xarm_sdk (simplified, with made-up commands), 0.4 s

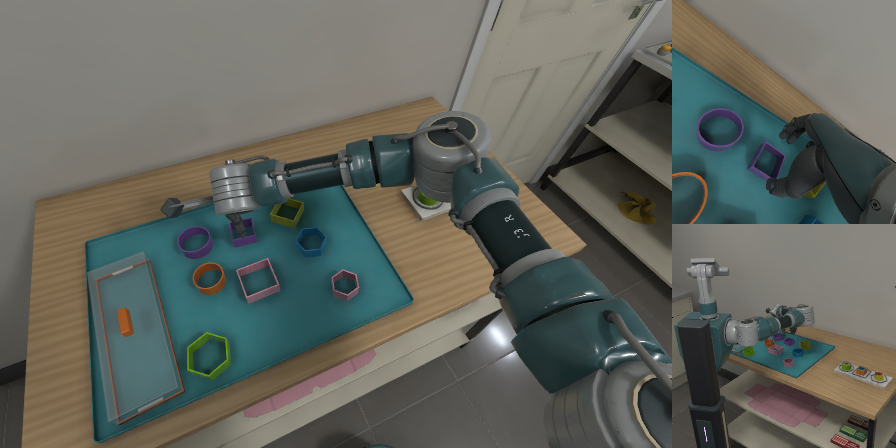R 671 -219 893, 0 -1 -100, 86 -50 0, 63, tips 14 8 124, 24 86 125, 7 85 125, -10 40 66, -22 39 59. Base. Camera 231 10 1493, 36 -47 -80, -77 -64 3
arm.set_servo_cartesian([671.1, -219.2, 893.0, 179.9, 0.3, 59.8])
arm.set_gripper_position(555)
arm.move_thumb(14.5, 7.6, 124.3)
arm.move_index(24.2, 85.5, 125.4)
arm.move_middle(6.7, 85.1, 125.3)
arm.move_ring(-9.9, 39.9, 66.0)
arm.move_little(-21.7, 39.4, 59.1)
base.move(0.0, 0.0, 0.0)

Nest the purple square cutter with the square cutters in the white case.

arm.set_servo_cartesian([671.8, -218.9, 885.2, 179.6, 0.3, 59.4])
arm.set_gripper_position(559)
arm.move_thumb(14.5, 7.7, 124.3)
arm.move_index(24.2, 86.0, 125.3)
arm.move_middle(6.7, 85.3, 125.3)
arm.move_ring(-9.9, 40.0, 66.5)
arm.move_little(-21.6, 39.6, 59.1)
